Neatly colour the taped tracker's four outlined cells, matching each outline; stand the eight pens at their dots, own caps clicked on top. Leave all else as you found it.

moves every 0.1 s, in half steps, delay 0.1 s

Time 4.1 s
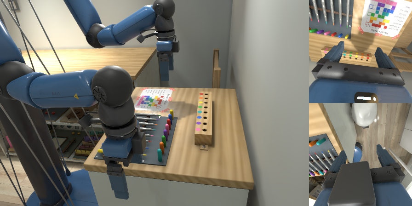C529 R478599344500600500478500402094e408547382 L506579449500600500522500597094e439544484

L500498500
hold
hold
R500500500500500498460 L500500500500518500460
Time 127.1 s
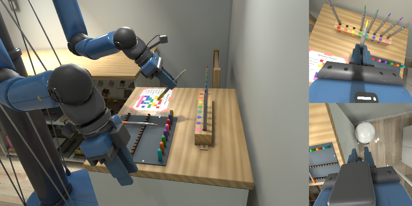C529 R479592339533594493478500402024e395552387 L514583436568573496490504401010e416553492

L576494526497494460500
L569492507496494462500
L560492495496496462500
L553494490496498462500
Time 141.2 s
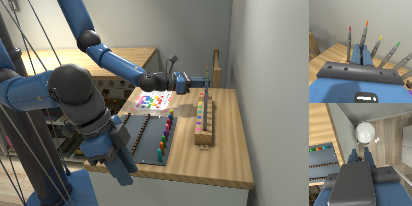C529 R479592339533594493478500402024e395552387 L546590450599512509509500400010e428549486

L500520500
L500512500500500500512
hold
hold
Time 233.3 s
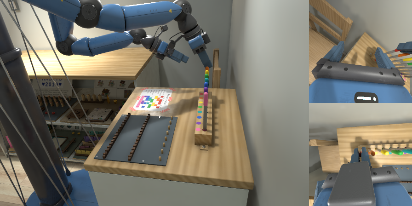C529 R547577458543590496491500400011e449514427 L528582498584554499518471406094e398553502

hold
R500504500
R500510500
R500510500
R500508500500500500513
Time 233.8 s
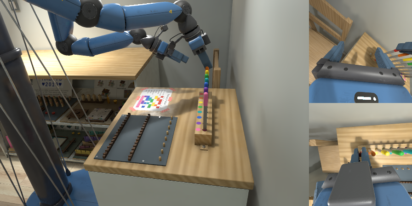C529 R547578458543590496491500400011e450514427 L527582498584554499518471406094e398553502

hold
hold
hold
hold
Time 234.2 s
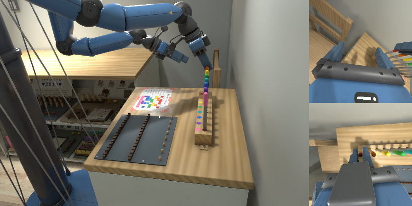C529 R547579458543590496491500400025e450514427 L528582498584554499518471406094e398553502

hold
hold
hold
R494498499
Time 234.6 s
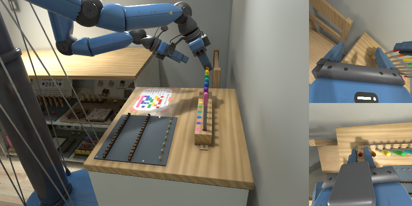C529 R547579458543590496491500400024e450514427 L528582498584554499518471406094e398553502

R484496502
R468490503
R453486502
R444484490500502498500
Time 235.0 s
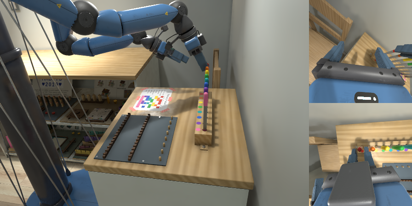C529 R544578458543590497491501400024e446519427 L528582498584554499518471406094e398553502

R441484474499504496540
R438488451499506494540
R439492432498508492540
R441494421498508490540
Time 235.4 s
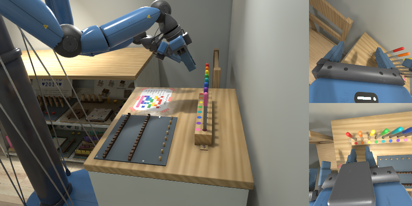C529 R529575451547588495488500401037e432534421 L528582498584554499518471406094e398553502

R445494418498508490540
R445494418498510490536
R447494422498510490500
R454496434498506492500
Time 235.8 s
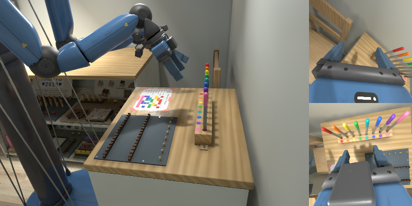C529 R516573433553584491481501402081e416545411 L528582498584554499518471406094e398553502

R466496448499506494500
R481498469
R493500485498502498500
R497500495
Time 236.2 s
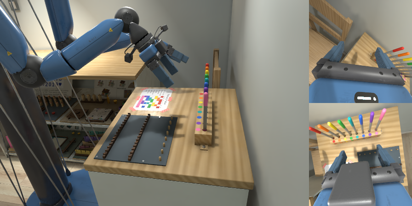C529 R510572424556582488478501402094e406550405 L527582498584554499518471406094e398553502

hold
hold
hold
hold
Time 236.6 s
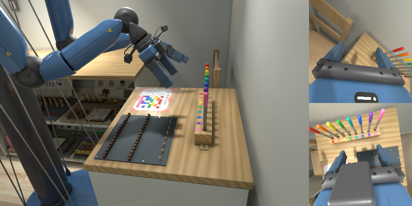C529 R510572423556582488478500402094e405550405 L528582498584554499518471406094e398553502

hold
hold
hold
hold
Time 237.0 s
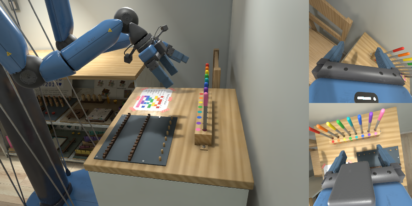C529 R510572423556582488478500402094e406550405 L528582498584554499518471406094e398553502

hold
hold
hold
hold
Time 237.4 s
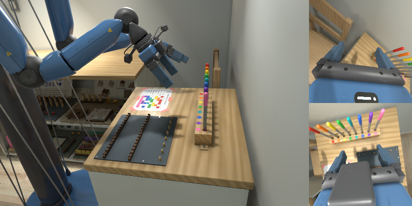C529 R510572423556582488478500402094e406550405 L528582498584554499518471406094e398553502

done
